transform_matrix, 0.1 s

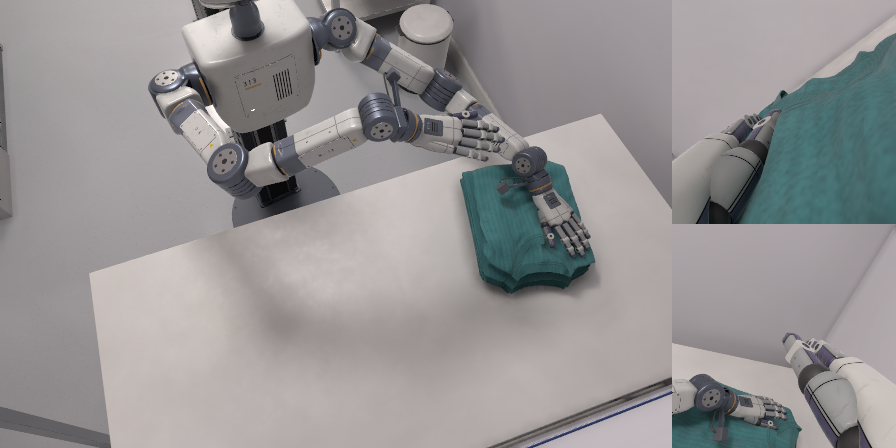R 544 263 383, -2 39 -92, 55 77 31, 30, tips 55 104 74, 27 144 97, 5 154 102, -18 145 97, -40 123 85. L 744 520 14, 41 -1 -91, -91 1 -41, 29, tips 55 -104 74, 27 -144 96, 4 -153 102, -18 -145 97, -40 -123 85. Base. Camera 1057 -245 1333, -43 18 -89, 46 89 -4
right matrix: -0.832 0.555 -0.024 0.544 0.504 0.772 0.387 0.263 0.233 0.310 -0.922 0.383; gripper: 0.030; thumb: 0.055 0.104 0.074; index: 0.027 0.144 0.097; middle: 0.005 0.154 0.102; ring: -0.018 0.145 0.097; little: -0.040 0.123 0.085
left matrix: -0.009 -0.913 0.407 0.744 -1.000 0.007 -0.007 0.520 0.003 -0.407 -0.913 0.014; gripper: 0.029; thumb: 0.055 -0.104 0.074; index: 0.027 -0.144 0.096; middle: 0.004 -0.153 0.102; ring: -0.018 -0.145 0.097; little: -0.040 -0.123 0.085
base: 0.000 0.000 0.000

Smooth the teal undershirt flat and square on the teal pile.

right matrix: -0.832 0.555 -0.024 0.545 0.504 0.772 0.387 0.263 0.234 0.310 -0.922 0.383; gripper: 0.029; thumb: 0.056 0.104 0.074; index: 0.026 0.143 0.097; middle: 0.005 0.153 0.102
left matrix: -0.011 -0.913 0.407 0.744 -1.000 0.010 -0.004 0.520 0.000 -0.407 -0.913 0.012; gripper: 0.030; thumb: 0.057 -0.103 0.075; index: 0.027 -0.143 0.097; middle: 0.004 -0.152 0.103
